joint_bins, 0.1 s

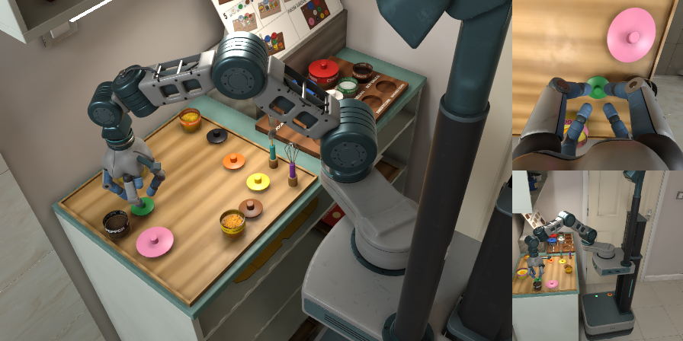R joints 27 -59 42 74 -1 65 -12, 611 177 889, 0 0 -100, 71 70 0, 36, tips 0 -27 157, 27 0 157, 0 27 157, -28 0 157. Torso joints 557. Base. Camera -188 668 1838, 46 -53 -72, -80 -60 -7

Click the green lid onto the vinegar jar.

128 128 131 129 128 124 128 57 128 128 128 128 128 128 128 128 128 128 128 128 128 128 128 128
